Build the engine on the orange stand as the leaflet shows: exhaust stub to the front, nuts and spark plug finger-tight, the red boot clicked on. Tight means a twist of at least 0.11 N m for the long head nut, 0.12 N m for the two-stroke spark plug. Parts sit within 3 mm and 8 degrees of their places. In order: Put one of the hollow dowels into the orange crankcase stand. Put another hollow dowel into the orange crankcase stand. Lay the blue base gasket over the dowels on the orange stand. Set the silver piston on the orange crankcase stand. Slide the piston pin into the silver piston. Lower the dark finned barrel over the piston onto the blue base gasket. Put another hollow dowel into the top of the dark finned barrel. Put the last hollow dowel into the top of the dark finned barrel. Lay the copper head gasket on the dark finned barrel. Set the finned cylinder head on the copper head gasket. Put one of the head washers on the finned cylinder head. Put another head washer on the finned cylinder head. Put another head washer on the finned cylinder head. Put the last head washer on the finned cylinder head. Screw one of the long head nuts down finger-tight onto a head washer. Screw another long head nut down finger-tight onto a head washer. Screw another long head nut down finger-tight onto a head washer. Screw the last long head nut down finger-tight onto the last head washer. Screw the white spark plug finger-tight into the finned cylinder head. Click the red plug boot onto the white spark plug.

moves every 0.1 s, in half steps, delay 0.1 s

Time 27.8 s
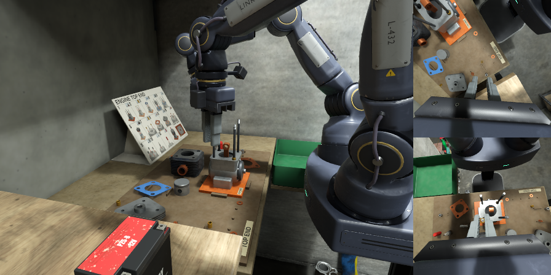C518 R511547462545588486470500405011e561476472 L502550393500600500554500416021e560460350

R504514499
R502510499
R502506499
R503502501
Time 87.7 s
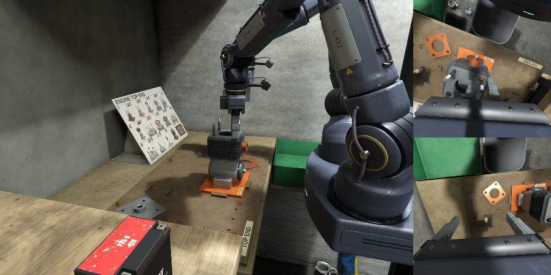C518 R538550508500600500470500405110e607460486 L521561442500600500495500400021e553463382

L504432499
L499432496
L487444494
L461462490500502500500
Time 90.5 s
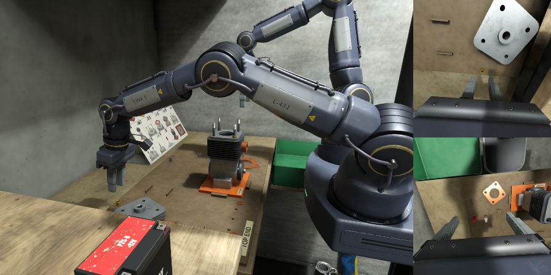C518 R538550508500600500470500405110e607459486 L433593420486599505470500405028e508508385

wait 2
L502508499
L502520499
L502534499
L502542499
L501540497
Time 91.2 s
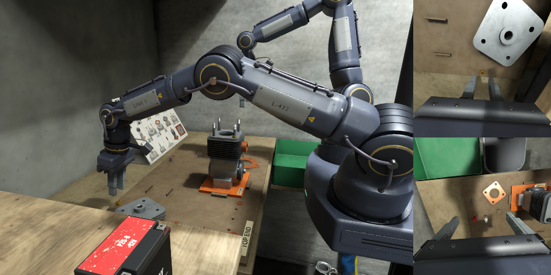C518 R538550508500600500470500405110e607459486 L433597420486599505470500405028e508510386

L501532497
L502522499
L502512499
L502504499
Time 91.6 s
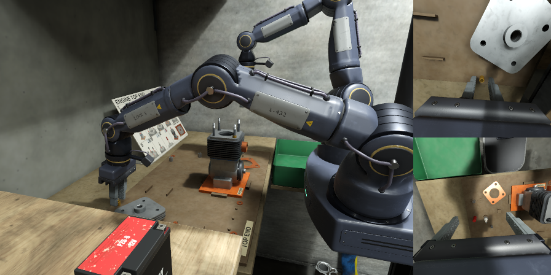C518 R538550508500600500470500405110e607459486 L433604420486599505470500405028e506514386

hold
L502498499500500500472
hold
hold
L502498499
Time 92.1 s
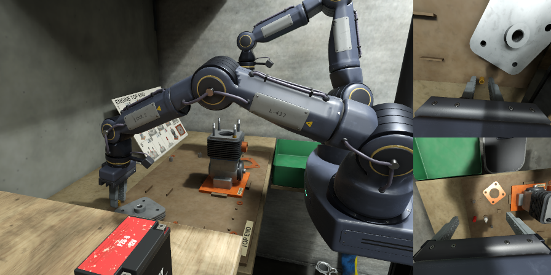C518 R538550508500600500470500405110e607459486 L433605420486599505470500405028e506514387

hold
hold
hold
hold
L502486499
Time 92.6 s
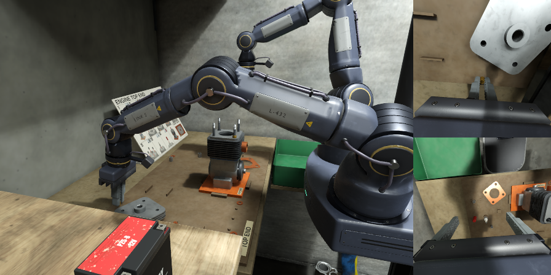C518 R538550508500600500470500405110e607459486 L433605420486599505470500405010e506514387

L502470499
L507446501
L515424505
L527408513
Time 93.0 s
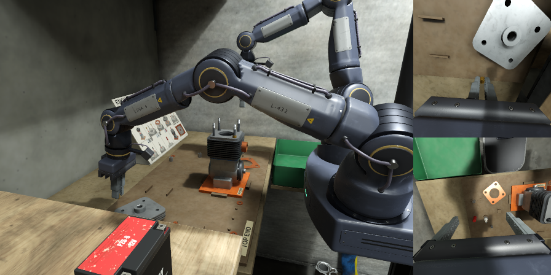C518 R538550508500600500470500405110e607459486 L434597421486599505470500405010e507511386

L540406518
L552408527
L560416530
L567422533
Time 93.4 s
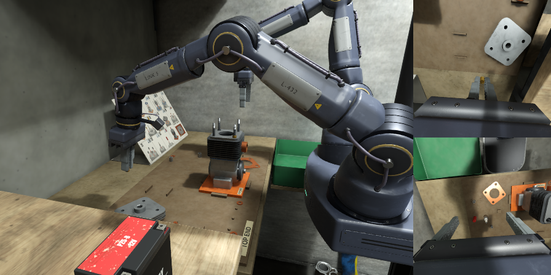C518 R538550508500600500470500405110e607459486 L443577426486599505470500405010e515496386

L571428536
L576432538500500500500
L577438540
L579442541
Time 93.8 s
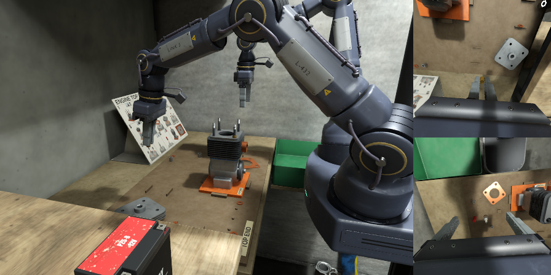C518 R538550508500600500470500405110e607459486 L458562434485599505470500405010e526482386

L584444544
L584448542
L582452542
L585456545
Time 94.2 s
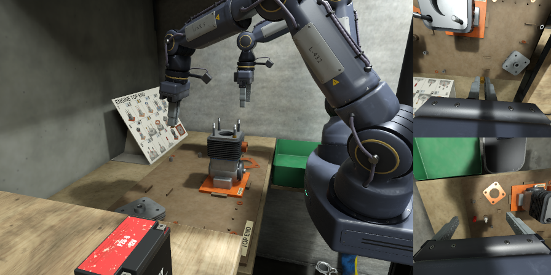C518 R538550508500600500470500405110e607459486 L478549445485599505470500405010e539471387

L588462547
L590466546
L590470546
L584480542
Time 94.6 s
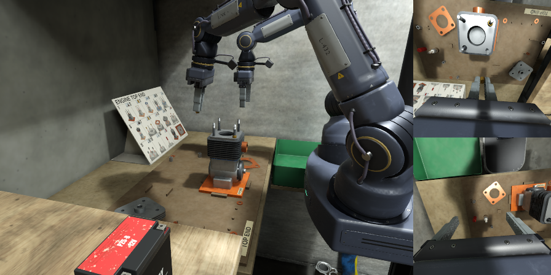C518 R538550508500600500470500405110e607459486 L495543455485599505470500405010e547468389

L578492540
L554510528
L535526516
L516528507
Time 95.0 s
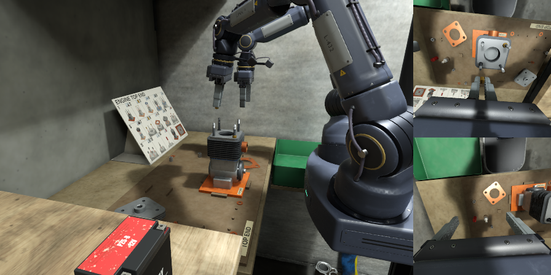C518 R538550508500600500470500405110e607459486 L509543462485599504470500405010e553466392

L506522500
L501512497
hold
hold
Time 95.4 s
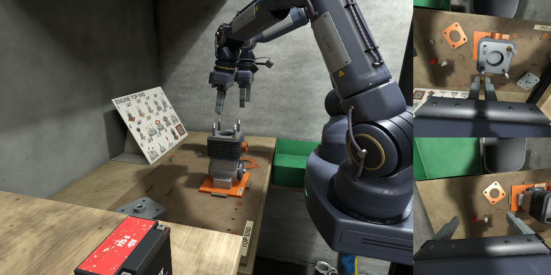C518 R538550508500600500470500405110e607459486 L510547463486599505470500405010e553466393

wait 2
L503504497
L503510497
L503514497
L501514497
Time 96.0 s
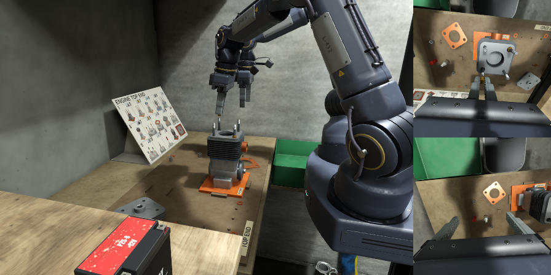C518 R538550508500600500470500405110e607459486 L510549463486599504470500405010e553467394

L501510497
hold
L501500497
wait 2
L501510497
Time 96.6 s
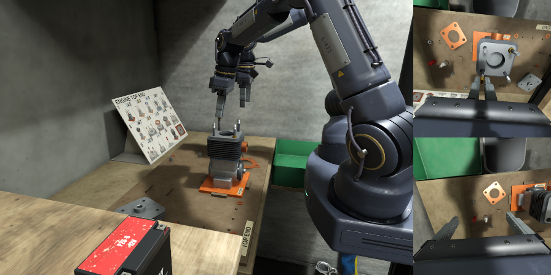C518 R538550508500600500470500405110e607459486 L510551463486599505470500405010e552467394

L503520497
L501528497
L501530497
L501530497
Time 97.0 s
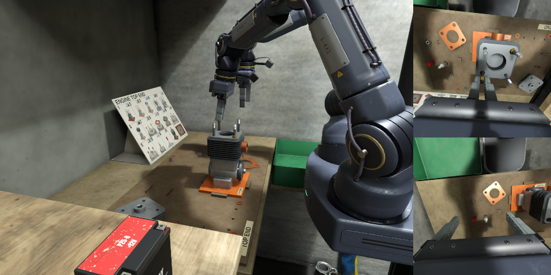C518 R538550508500600500470500405110e607459486 L510555463486599505470500405010e552468395

L501526497
L501518497
L501514497
L501510497
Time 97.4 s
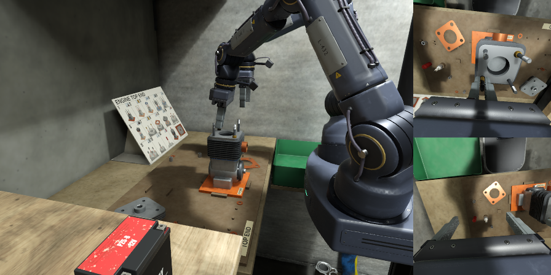C518 R538550508500600500470500405110e607459486 L510560463486599505470500405010e551469397

L501506497
hold
hold
L501500497500500500511
hold
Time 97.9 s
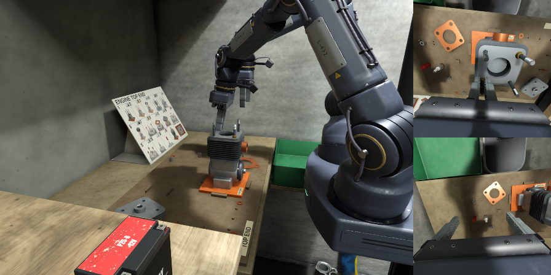C518 R538550508500600500470500405110e607459486 L510562463486599505470500405010e551469397

hold
hold
hold
hold
R502502488500498500500 L501486497
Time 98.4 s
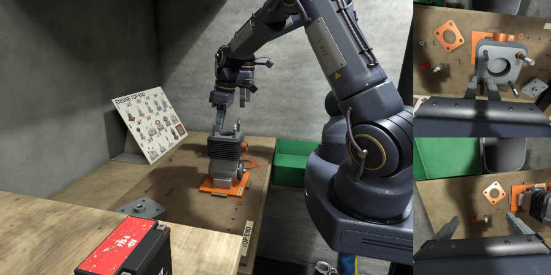C518 R538550508500600500470500405110e607459486 L510562463486599505470500405021e551469397

R502508478501496502500 L501470497
R503524464501488502500 L502446499
R502544456503478501495 L503430497
R500564452503468503500 L500430489
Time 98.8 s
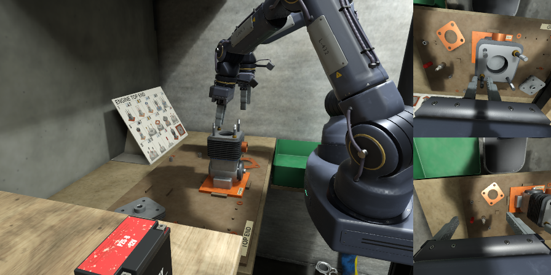C518 R539553504499600500474500404110e607459486 L510556463486599505470500405021e552468396

R501578454504462505491 L498442479
R501586461504460505500 L495460450499500498500
R501586465502460506500 L491478419499500496500
R500588472502460506500e438514495 L489492397498500494500
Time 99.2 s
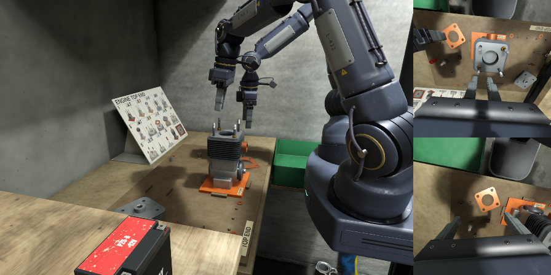C518 R538569495497600503500503400101e600460485 L510544458486599505470500405021e554464389

R501584480502464506500 L488500390497500493500
R502572488501476504500 L487506389497500493500
R502558495501486504500 L490510390497500493500
R501538497 L490514390497500493500
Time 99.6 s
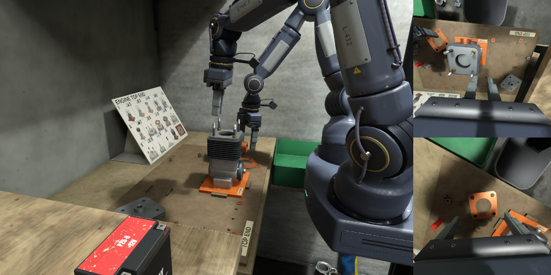C518 R538587491493600503525504403101e586464485 L507544435491600503469500405021e555461372

R502522499 L488514390496500491500
R502510499 L488514390496500491500
L491514398497500493500
L491514409
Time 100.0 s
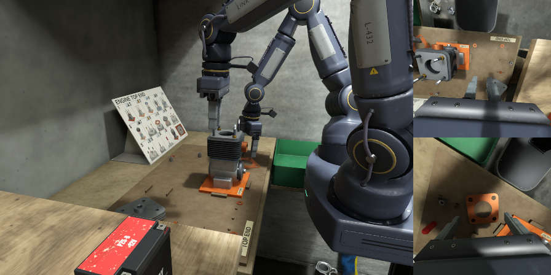C518 R538594491492600503528505404101e581466485 L504547412497600501469500405021e557460359

L493512423499500496500
L496508448
L496504469
L499500487
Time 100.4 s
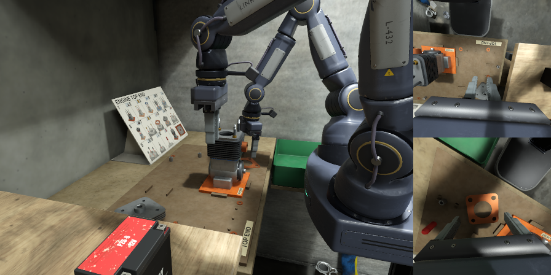C518 R538594491492600503528505404101e581466485 L502550395500600501469501405021e560460351

L502498495
hold
hold
hold
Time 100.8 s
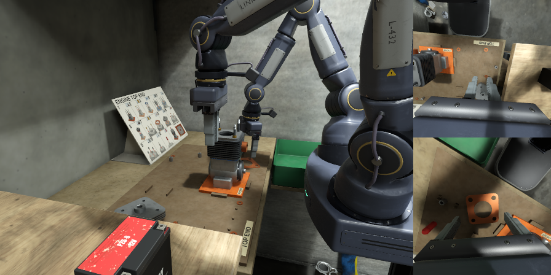C518 R538594491492600503528505404101e581466485 L502550393500600500469500405021e560460351

hold
L501500502
hold
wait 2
R502508499
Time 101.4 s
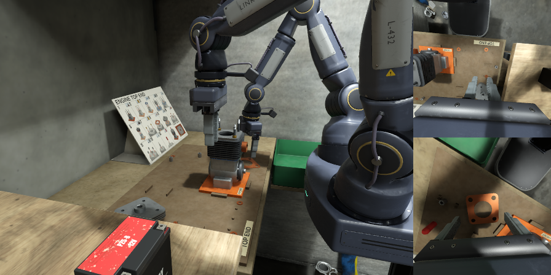C518 R538594491492600503528505404101e581466485 L502550394500600500469500405021e560460351

R499520498499500503500
R499534498
R502542499501500504500
R502538499
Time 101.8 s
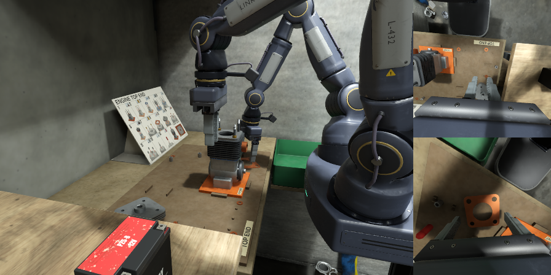C518 R538601491490599503527505404101e574470485 L502550394500600500469500405021e560460351

R502530499
R502520499
R502512499
hold
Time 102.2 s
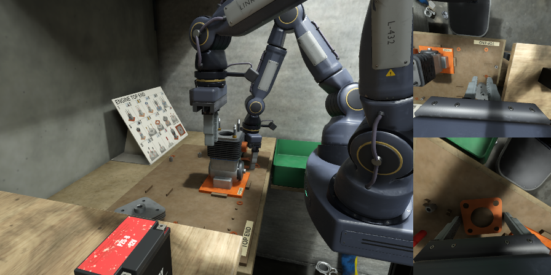C518 R538605491490599503527506404101e570473485 L502550394500600500469500405021e560460351

hold
R502498499500500500497
hold
hold
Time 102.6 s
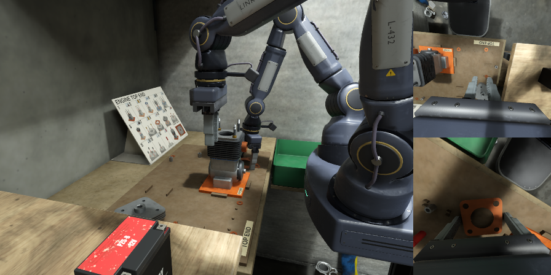C518 R538606491490599503527506404100e569473486 L502550394500600500469500405021e560460351

R502500499500500500497
hold
R502500499500500500497
hold
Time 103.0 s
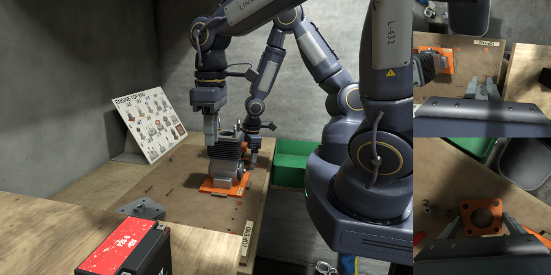C518 R538606491490599503527506404092e569473486 L502550394500600500469500405021e560460351

R502498499500500500497
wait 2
R500498500500500500496
R500498500500500500508
hold
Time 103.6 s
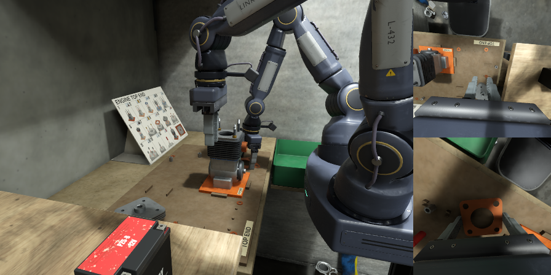C518 R538606491490599503527506404092e569473486 L502550394500600500469500405021e560460351

hold
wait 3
R502488499500500500507
R502472499
R501448497500502500500
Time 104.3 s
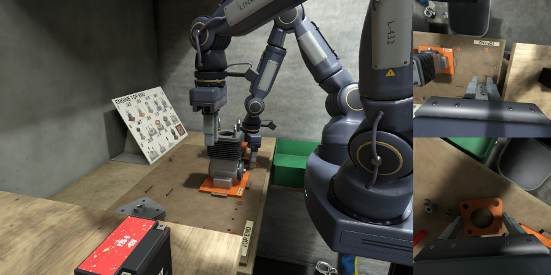C518 R538603491490599503527506404092e572472485 L502550394500600500469500405021e560460351

R501426497500506500500
R500410494499512498500
R498402490499518496500
R492400486499520496500
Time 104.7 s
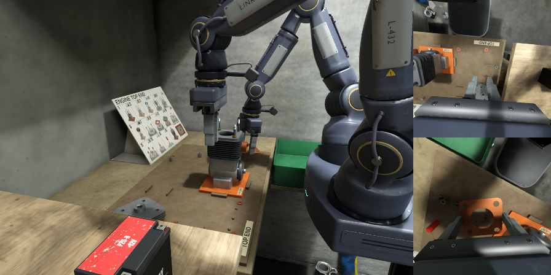C518 R538585490492600503519505402092e588463483 L502550394500600500469500405021e560460351

R490398480499522496500
R487402473499522496500
R482406466499522496500
R475408460497522497500
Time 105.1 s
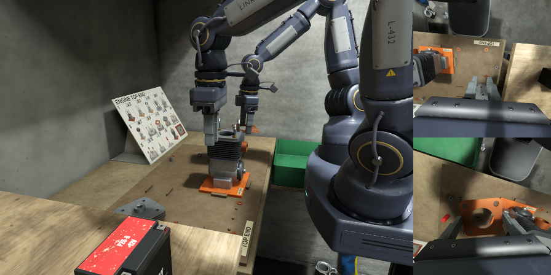C518 R535566485494600503505504400092e599459482 L502550394500600500469500405021e560460351

R472410451497524497500
R469420444497522497500
R463428435499522496500
R458442428498522494500
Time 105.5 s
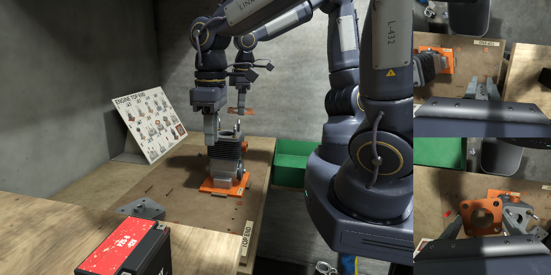C518 R527546472497600502486502401092e601458478 L502550394500600500469500405021e560460351

R455456425497522497500
R453480422497520499500
R460504428497514499500
R471528449497508499500
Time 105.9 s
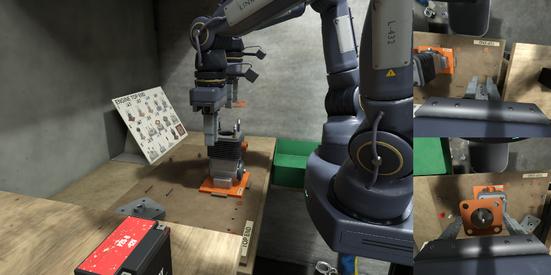C518 R519541458500600501473501404092e594459472 L502550394500600500469500405021e560460351

R485542474498504501500e471506475
R496538491
R501524497
R503510501
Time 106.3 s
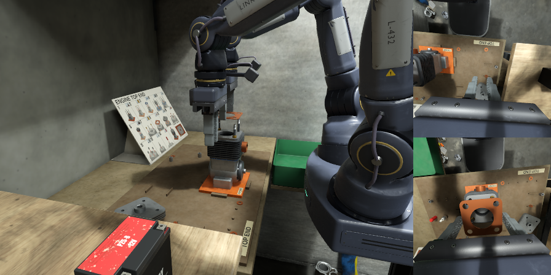C518 R515548452500600500470500405092e587460466 L502550394500600500469500405021e560459351

L503498501
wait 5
R503500501
hold
hold
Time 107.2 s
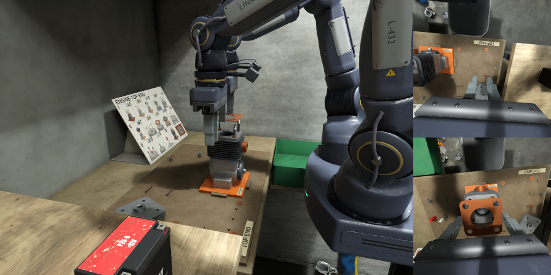C518 R515550452500600500470500405092e586460466 L502550394500600500469500405021e560459351

R503498501
hold
R503500501
R502510499
R502522499
R504532499
